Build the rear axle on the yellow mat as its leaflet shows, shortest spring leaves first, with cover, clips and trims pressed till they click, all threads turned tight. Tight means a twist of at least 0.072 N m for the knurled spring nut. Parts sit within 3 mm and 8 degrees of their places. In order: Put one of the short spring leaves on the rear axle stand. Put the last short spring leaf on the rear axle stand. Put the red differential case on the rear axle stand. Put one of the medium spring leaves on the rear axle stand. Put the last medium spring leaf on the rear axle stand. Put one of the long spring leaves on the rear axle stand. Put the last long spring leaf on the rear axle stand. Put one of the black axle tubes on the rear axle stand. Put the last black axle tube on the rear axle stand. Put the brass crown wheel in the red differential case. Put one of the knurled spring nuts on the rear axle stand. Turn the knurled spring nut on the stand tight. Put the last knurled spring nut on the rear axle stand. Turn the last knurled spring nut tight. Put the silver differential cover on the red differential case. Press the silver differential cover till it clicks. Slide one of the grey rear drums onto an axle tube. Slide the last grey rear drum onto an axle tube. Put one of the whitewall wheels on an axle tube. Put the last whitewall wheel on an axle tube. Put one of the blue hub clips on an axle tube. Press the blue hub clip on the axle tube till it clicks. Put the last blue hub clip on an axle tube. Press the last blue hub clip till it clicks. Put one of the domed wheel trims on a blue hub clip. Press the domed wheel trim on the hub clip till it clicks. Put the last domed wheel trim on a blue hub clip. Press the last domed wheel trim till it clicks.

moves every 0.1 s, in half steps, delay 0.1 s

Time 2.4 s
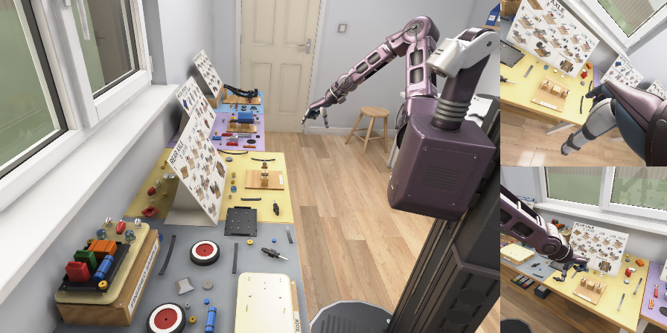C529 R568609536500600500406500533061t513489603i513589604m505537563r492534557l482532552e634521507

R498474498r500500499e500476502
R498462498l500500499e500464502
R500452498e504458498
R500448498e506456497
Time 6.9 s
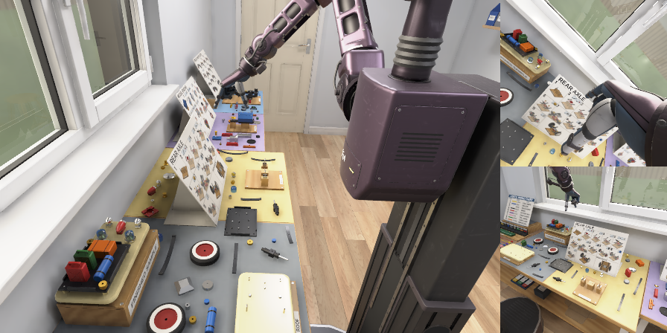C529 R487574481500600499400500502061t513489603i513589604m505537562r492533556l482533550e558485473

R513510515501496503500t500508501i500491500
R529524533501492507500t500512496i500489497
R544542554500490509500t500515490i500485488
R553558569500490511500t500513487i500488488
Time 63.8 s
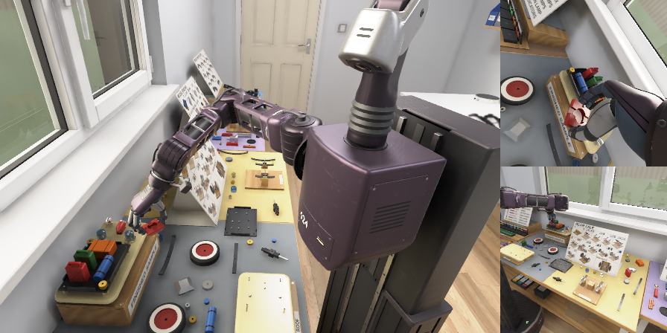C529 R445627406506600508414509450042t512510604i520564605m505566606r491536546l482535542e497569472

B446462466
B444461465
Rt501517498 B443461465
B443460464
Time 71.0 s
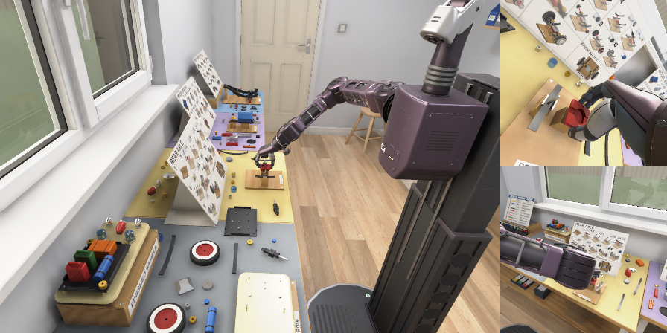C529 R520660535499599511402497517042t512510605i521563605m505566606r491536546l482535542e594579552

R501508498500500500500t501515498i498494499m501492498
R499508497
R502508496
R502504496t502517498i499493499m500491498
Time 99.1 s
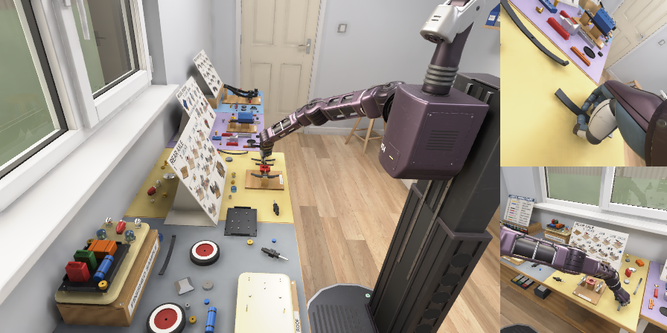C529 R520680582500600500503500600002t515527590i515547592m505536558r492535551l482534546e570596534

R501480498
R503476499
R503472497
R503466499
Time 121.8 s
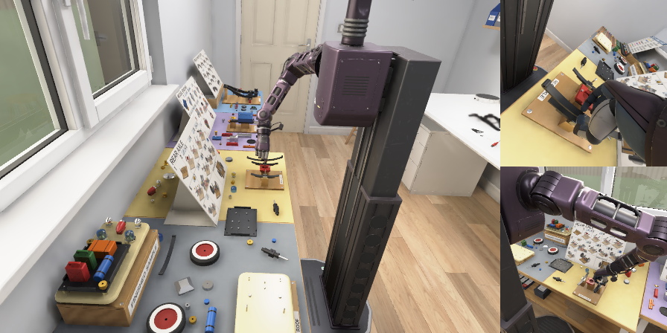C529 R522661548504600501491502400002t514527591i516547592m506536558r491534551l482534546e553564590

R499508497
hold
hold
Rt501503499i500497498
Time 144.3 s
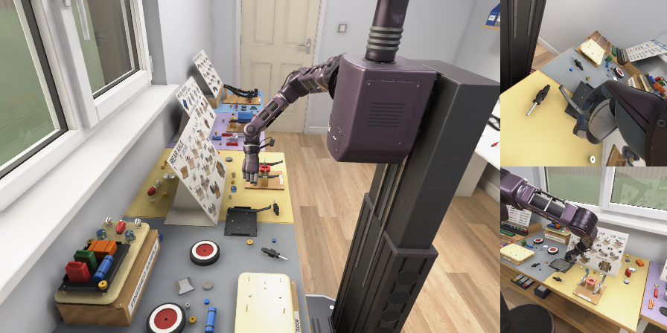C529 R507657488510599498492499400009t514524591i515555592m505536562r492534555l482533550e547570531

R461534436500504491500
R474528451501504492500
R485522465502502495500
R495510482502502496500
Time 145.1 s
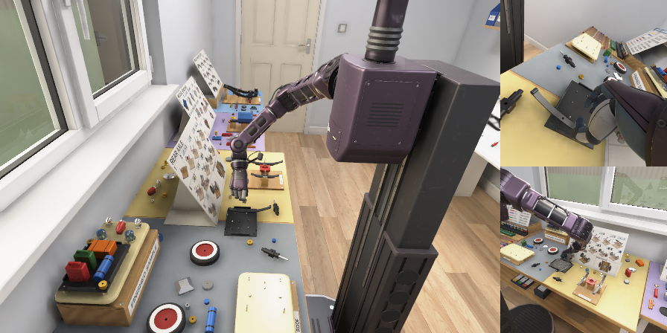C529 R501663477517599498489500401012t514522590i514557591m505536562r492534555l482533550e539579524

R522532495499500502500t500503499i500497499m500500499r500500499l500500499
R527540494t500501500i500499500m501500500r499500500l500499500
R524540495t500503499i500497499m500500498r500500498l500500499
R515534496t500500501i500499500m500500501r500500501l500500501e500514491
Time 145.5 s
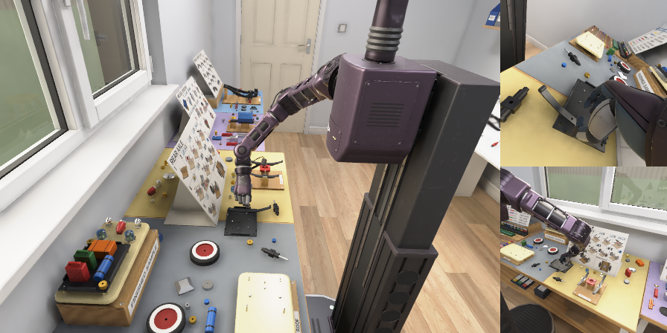C529 R505671476516599498489500401009t514524590i515555591m506536561r492534555l482533550e541583523

R506528496i500500501
R501524498i500501501
R503522499
R501512498
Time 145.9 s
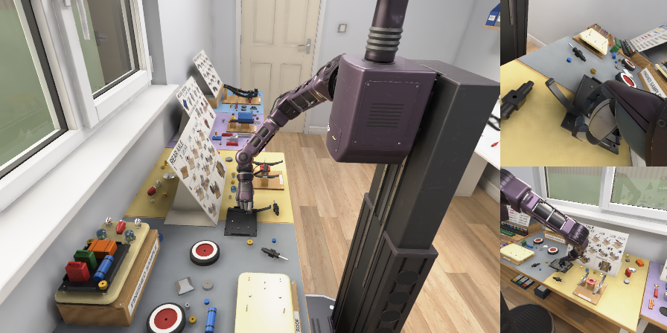C529 R506677476516599498489500401009t514524591i515555592m505536562r492534556l482533550e540586520

hold
hold
R501500498t500505500i500495500
hold
Ri500495500
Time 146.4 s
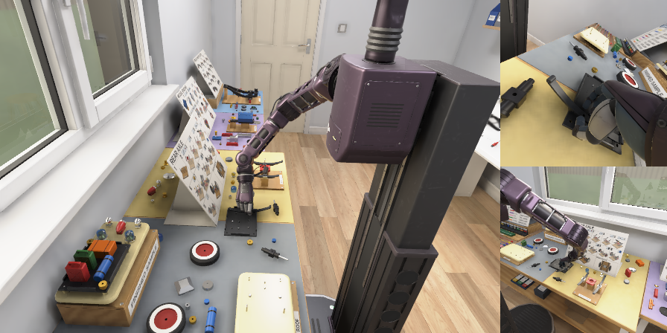C529 R506677476516599498489500401004t514527591i515552592m505536562r492534556l482533550e540587520

Ri501495500
Ri501495500
Rt500497499i500499499
Rt500500498i500498498m500500499r500500499l500500499
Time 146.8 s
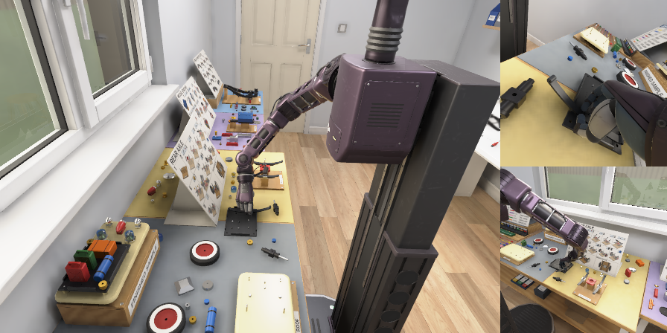C529 R506677476516599498489500401002t514527591i515548592m505536562r492534556l482533550e540587520

Rm500500497r500500497l500500498
Rt501503499i501497499l501500498
Rm500500497l501500498
Rm500500497r500500498l501500498
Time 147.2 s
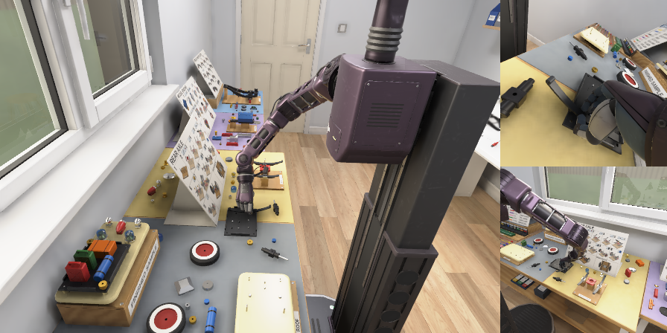C529 R506677476516599498489500401002t515527590i516548591m505536559r492534553l482533548e540587520

Rt500503499i500497499r500500498
hold
Rr500501498l500501499
hold
R498500499
hold
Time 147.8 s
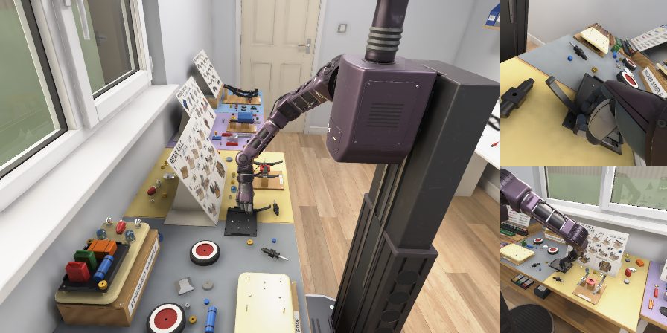C529 R506677476516599498489500401002t514527590i515548592m505536557r492535550l482534546e540587520

hold
R499500497
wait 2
R499494497
R499488497
R501482498
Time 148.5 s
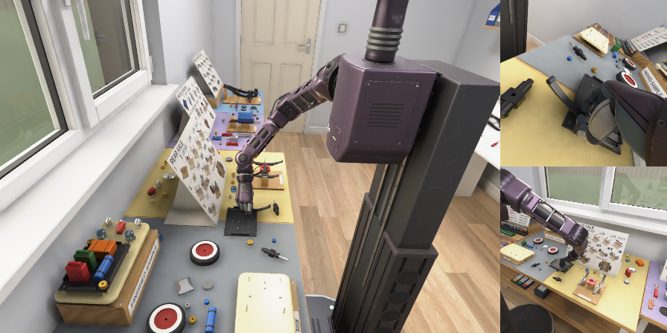C529 R506676476516599498489500401002t514527590i515548592m505536557r492535550l482534546e540586520

R501478498
R501472498
R501468498
R501466498
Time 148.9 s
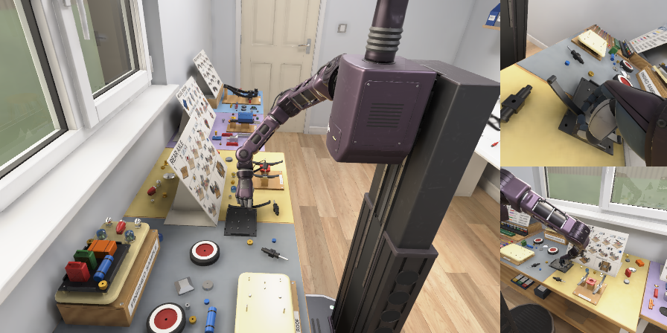C529 R506671476516599498489500401002t514527590i515548592m505536557r492535550l482534546e541583523

R501466498
R501476498
hold
hold
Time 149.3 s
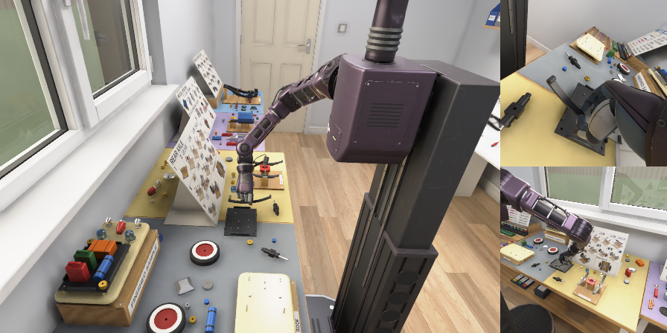C529 R506666476516599498489500401002t514527590i515548592m505536557r492535550l482534546e541580525

hold
R507492523501510512500
R515482550501516522500
R528470579499516530500
R538464596499510530500
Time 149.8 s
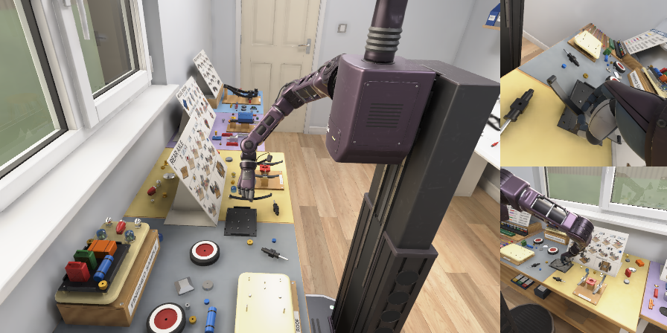C529 R507664483506600497482498402002t514527590i515547592m505536557r492535550l482534546e551573531

R545464610502496525500
R548466614502484516500
R542474607502482505500
R535484602502484501500
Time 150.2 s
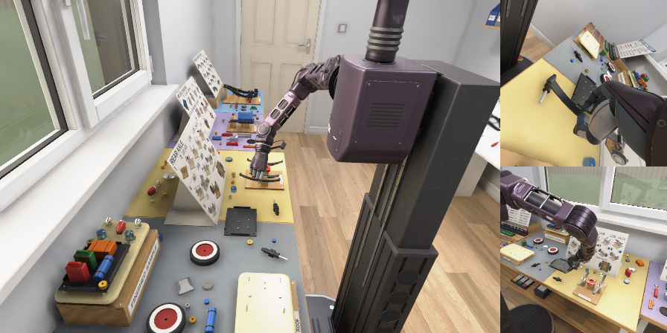C529 R517656507490599498486496401002t514527590i515547592m505536557r492535550l482534546e561560537

R526492580503488499500
R517496554502492496500
R510498526502496496500
R503500508
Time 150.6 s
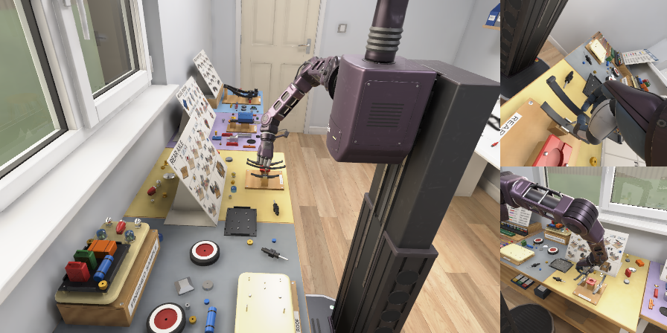C529 R522655522491600498493497400002t514527590i515547592m505536557r492535550l482534546e562558537

hold
hold
hold
R497502497
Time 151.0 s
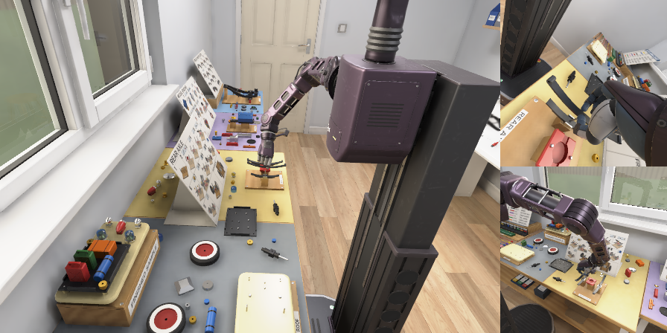C529 R522655522492600498494498400002t514527590i515547592m505536557r492535550l482534546e562558537

R494504495503498499500
R495508496
R497510497
R501510498
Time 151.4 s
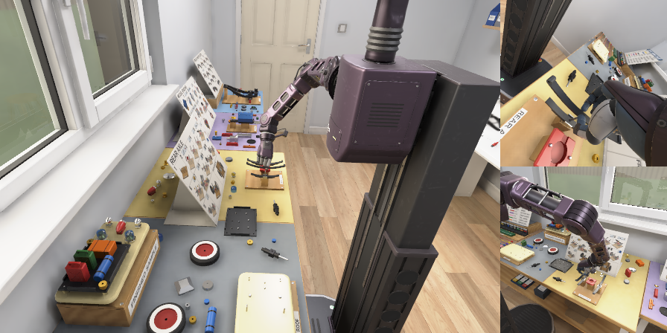C529 R521656522492600499495499400002t514527590i515547592m505536557r492535550l482534546e561560537

R501510498
R501510498
R499510497
R499510497
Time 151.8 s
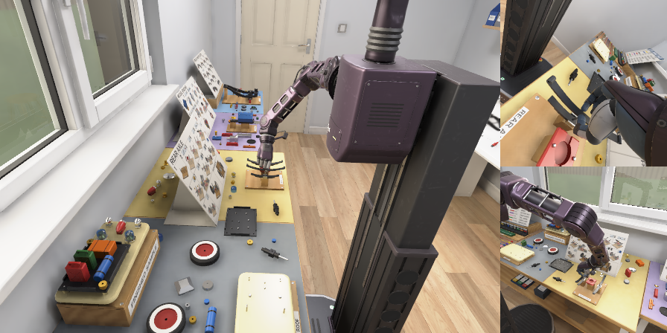C529 R521659522492600499495499400002t514527590i515547592m505536557r492535550l482534546e561562536

R499510497e493508497
R501512498e493508497
R499510497
R501510498
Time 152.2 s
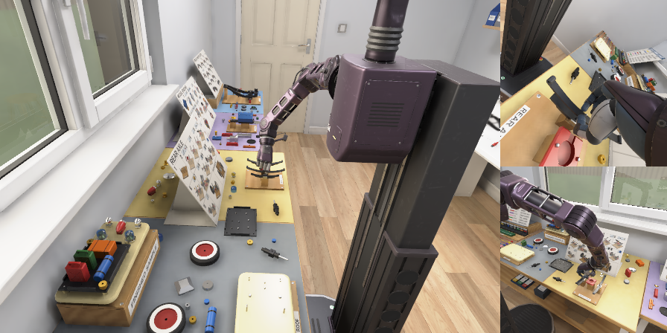C529 R521661522492600499495499400002t514527590i515547592m505536557r492535550l482534546e560564535

R501508498
hold
hold
hold
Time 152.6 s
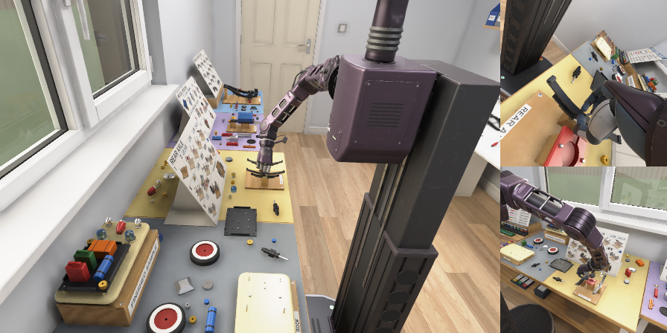C529 R521663522492600499495499400002t514527590i515547592m505536557r492535550l482534546e560565535

Rt500502500i500498499
Rt500501500i500499500
R498500499t500498500i500502500
Rt500496500i500504500
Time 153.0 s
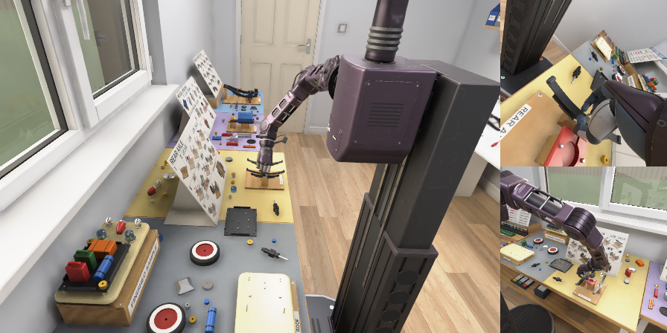C529 R521663522492600499495499400003t514527590i515548592m505536557r492535550l482534546e560565535

Ri499507500m500500501r500500501l500500501
Rt500498500m500500503r500500502
Rm500500504l500500502
Rm500500502
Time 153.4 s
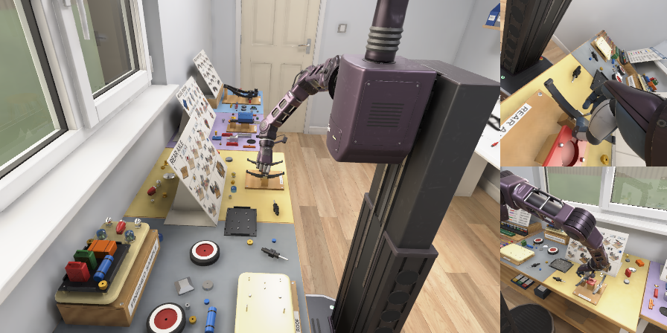C529 R521663522492600499495499400009t514524590i515554592m505536559r492535552l482534547e559566535

R501492498m500500502r500500502
R501476498m500500503l500500501
R498460499
R492448499r499500501l500500501
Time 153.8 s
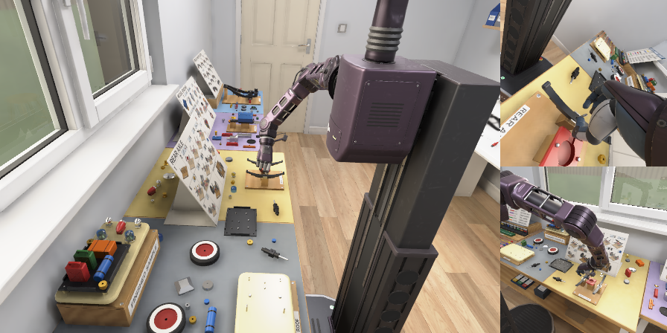C529 R521658522492600499495499400009t514524590i514555592m505536562r492535554l482534548e560561536

R486446498
R481456498
R483472499r500499501l500499501
R492486499
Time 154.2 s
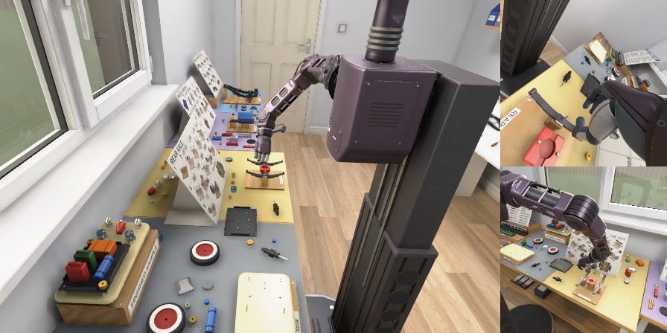C529 R518650522492600499495499400009t514524590i514555592m505536563r491535554l482534549e561555537

hold
R499498497r500500501
hold
Rt500500501i500501501
Rt501497505i499506507m499501507
Rt500485512i499517512m499509525
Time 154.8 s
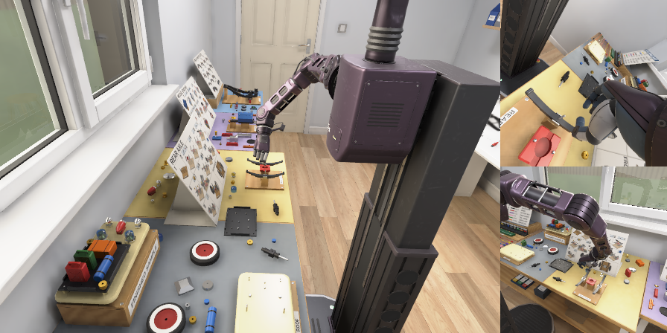C529 R517649522492600499495499400010t514523591i514555593m505536563r491534556l482533550e561555538

Rt501473513i502528511m499532539
Rt500472508i504526505m500544535
Rt498481501i506515500m501540517
Rt498490498i504506499m501527503
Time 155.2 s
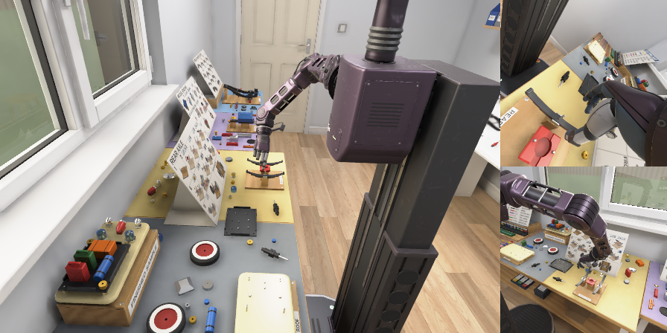C529 R517649522492600499495499400070t515496605i516586605m504570605r491534556l482533550e561555538

hold
hold
R500498496t499501501i500498501m500499500
R495492476501500503500t500517501i500488501m500488500
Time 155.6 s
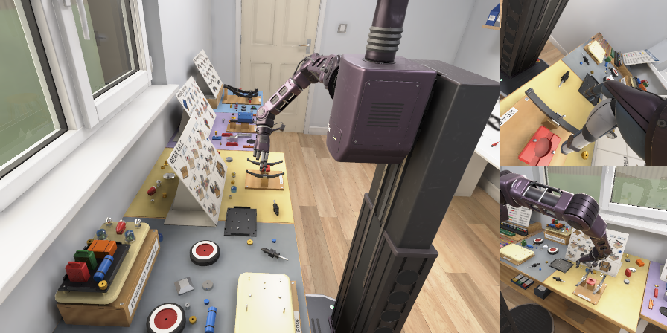C529 R517649522492600499495499400081t513490603i520589604m505589605r491534556l482533550e561555538

R489486451502502505500t500517501
R484480423502504505500t500511501i500489500m500488500
R483480400502504505500t500504500i501490500m500488500
R486486386501504503500t500512499i500488500m500488500
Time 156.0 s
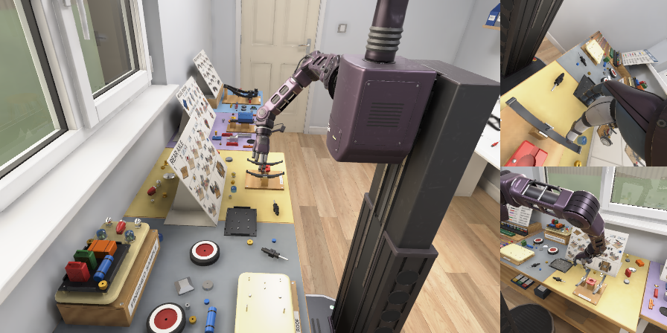C529 R515646510489599501493500400057t512505607i519576605m505575605r491534556l482533550e562552538

R488494381499506502500t500500498i500489500m500490500
R492504376497508501500t500505499i500496500m500495500
R495512375498510499500t500499500i500499500
R499518377497512497500t500505499i500498499m500498499r500500498l501500499
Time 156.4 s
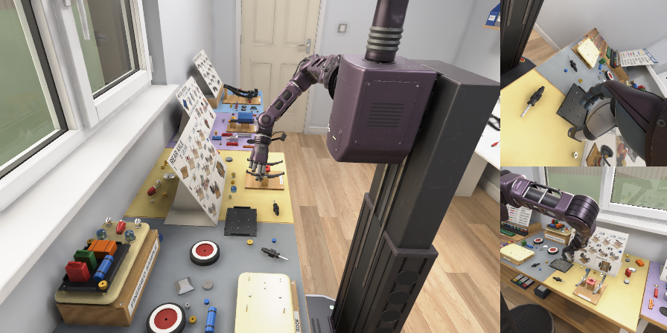C529 R513646485488599501488500401042t513510605i520565606m505564605r491534556l482533550e558561536

R500522379497514497500t500504500i500498500m500499500r501500500l501500500
R504526379498516495500t500505500
R507530378498520495500t500503500i500499500m500498500
R509532383498524495500t500505499i500497499m500497499r499500498l500500498
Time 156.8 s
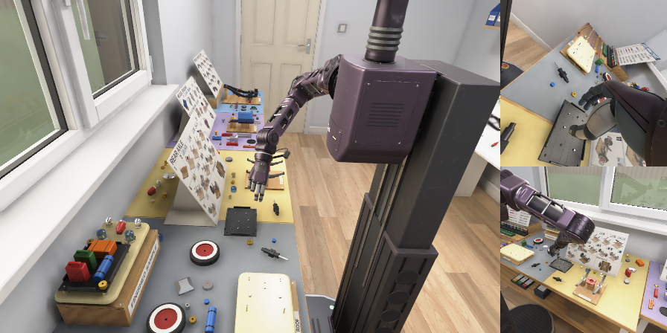C529 R513651460492600500478499402035t513515605i520563605m505563605r492534555l482533550e554580529

R512534385498526495500t500501500i500499500m500501500r499500500l500500501
R515534393499526493500i500501500m500501500l500500501
R516532406499524493500m500502501r500500501l500500501
R515526428498520495500
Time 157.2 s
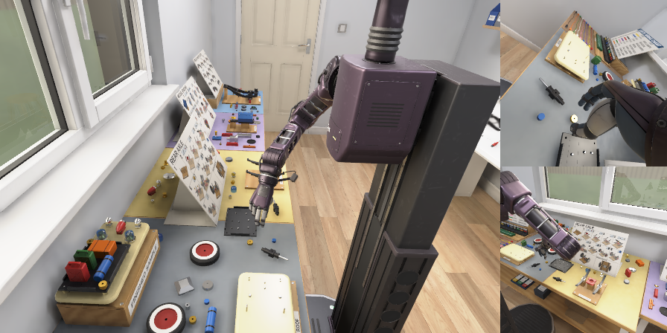C529 R516658436497600500461499408033t512517604i520562605m505562605r491534555l482533550e556601513

R512518448500514496500
R507508475
hold
R501502498
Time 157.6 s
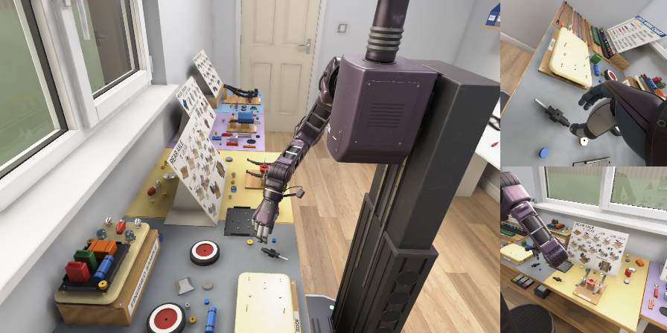C529 R518661427500600500453500412034t512516605i520563605m505563605r492534555l482533550e559606507

hold
R502504496
R512520492
R524538487
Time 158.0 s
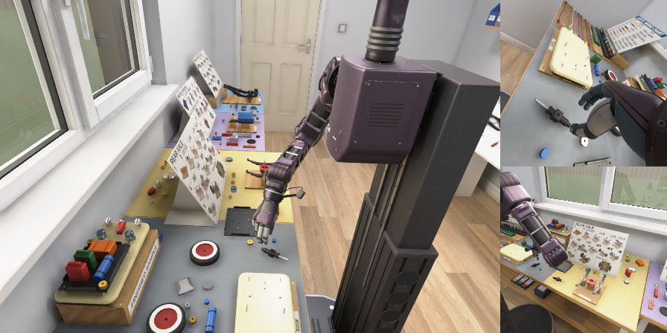C529 R519662427500600500453500412034t512516605i520563605m505563605r492534555l482533550e559607506

R524546485
R518546489500502500500
R510542493
R502538496
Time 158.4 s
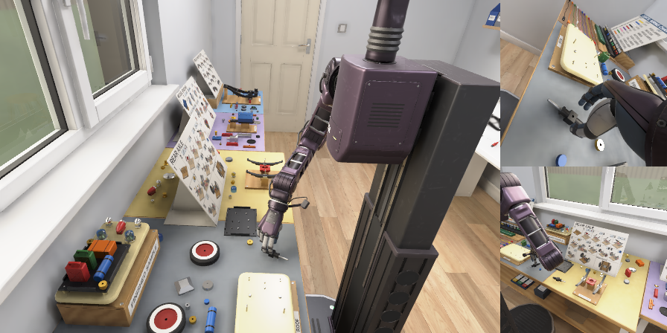C529 R523672425500600500453500412034t512516605i520563605m505563605r492534555l482533550e563610502

R499522497
hold
R501500498
Rt500507500i500495500m500494500
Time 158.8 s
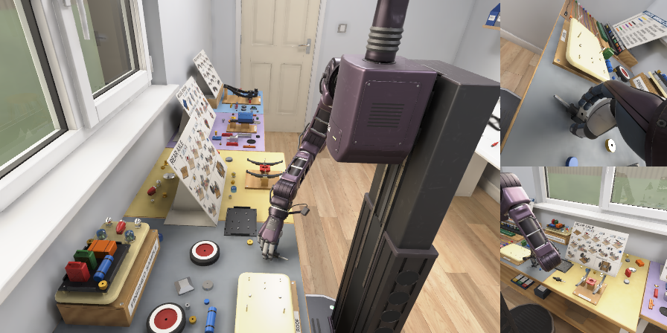C529 R523676425500600500453500412034t512516605i520563605m505563605r492534555l482533550e563610501

Rt500512500i500489500m500488500
Ri500489500m500488500
Rt500503499i500499500m500498499
Rt501508497i500499499m500497498r500500499l500500499
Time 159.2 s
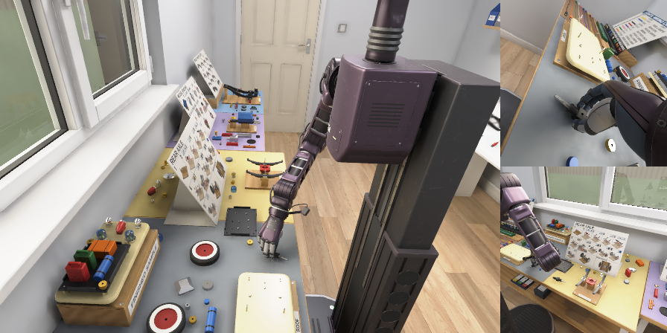C529 R523675425500600500453500412017t512524605i520554605m505554606r492534555l482533550e563610501

Rt502515494i499496498m500495496r500500497l500500498
Rt502517495i499493498m500492497l501500498
Ri499492498m499491497l501501498
Rt501514496r500500498l501501498
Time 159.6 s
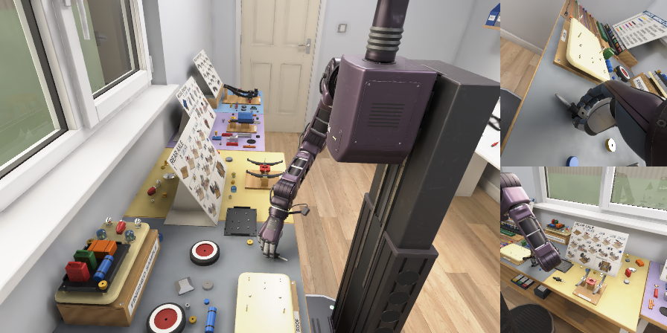C529 R523676425500600500453500412015t513527604i520555605m506555605r492534553l482533548e563610501

Rt501514495r500500498
Rr500500498l500500498
hold
R498494499r500500498l500500498
R498488499
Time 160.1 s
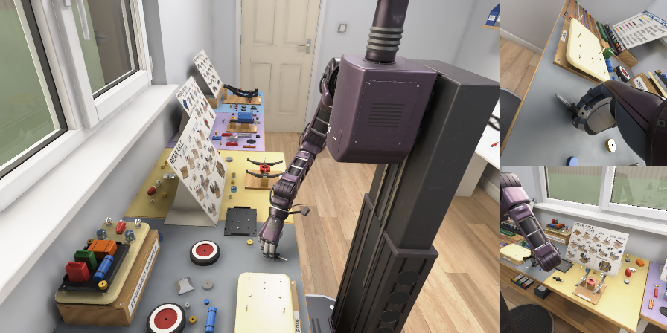C529 R523676425500600500453500412015t513527604i520555605m505554605r492534550l482534545e563610501

R499482497
R501478498t500515495r500501498l500501499
R501474498
R500470500e492492512
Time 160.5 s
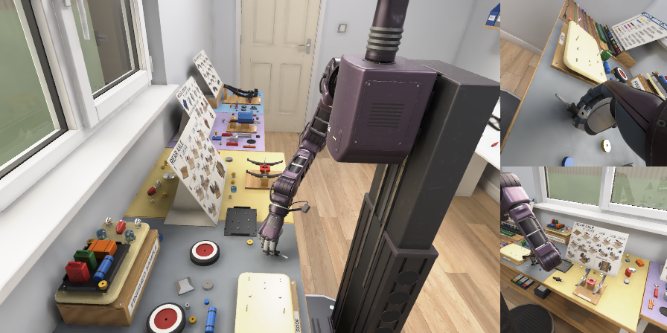C529 R523671425500600500453500412015t513527604i520555605m505554605r492534548l482534544e563609502

R498466499
R499466497
R499478497
hold
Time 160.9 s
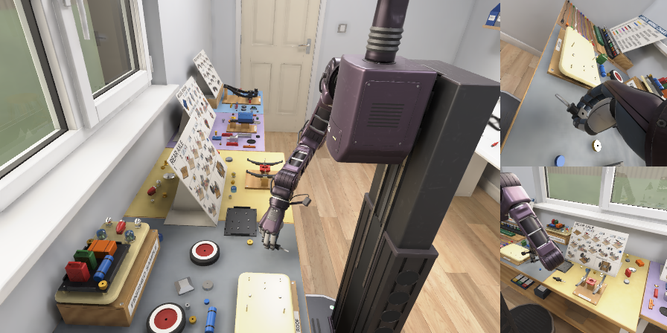C529 R523665425500600500453500412015t512527604i520555605m505554605r492535548l482535544e562608504

hold
hold
R485488509503496499500
R469474521
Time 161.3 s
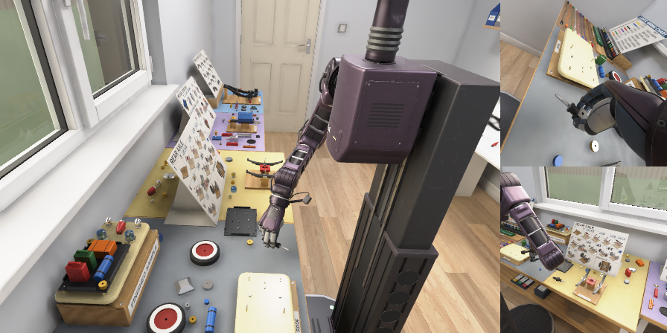C529 R522663425500600500453500412015t512527604i520555605m505554605r492535548l482535544e561607505

R448462533502508496500
R435458541502524495500
R426458541504538495500
R423464540503550499500
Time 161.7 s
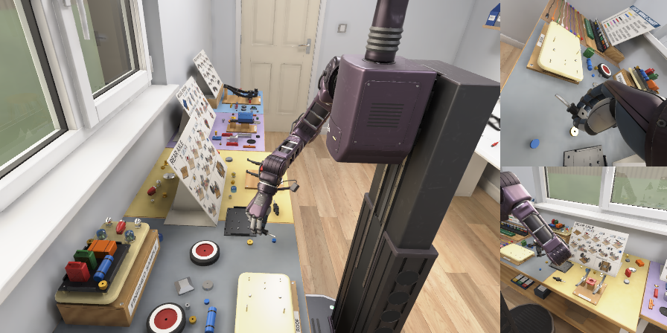C529 R509655434503600502441504420015t512527604i520555605m505554605r492535548l482535544e555604509

R432474535500552504500
R445484534501548507500
R463492527501538507500
R478496519499526506500
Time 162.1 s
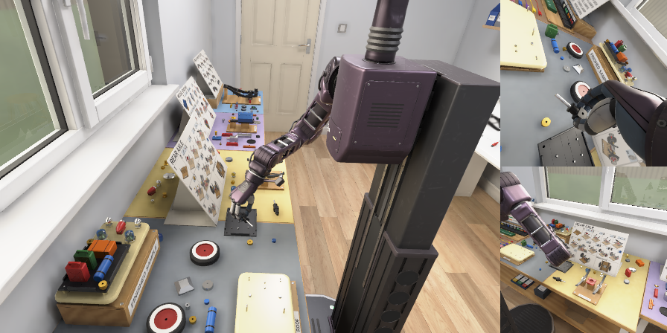C529 R497651441501600501417501444015t512527604i520555605m505554605r492535548l482535544e557605507

R491498509500514504500
hold
hold
R499500497
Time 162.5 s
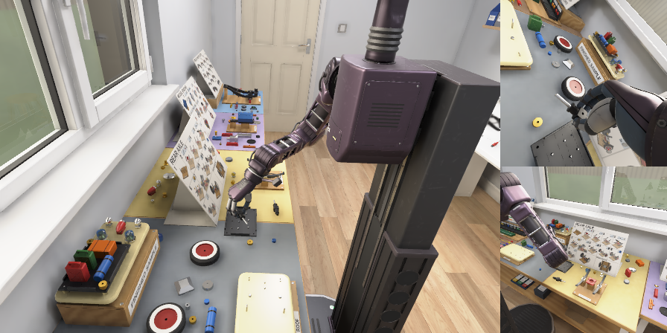C529 R496651443499600501414500449015t512527604i520555605m505554605r492535548l482535544e559606507

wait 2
B500498497
B502494487
B503487472
B505480458
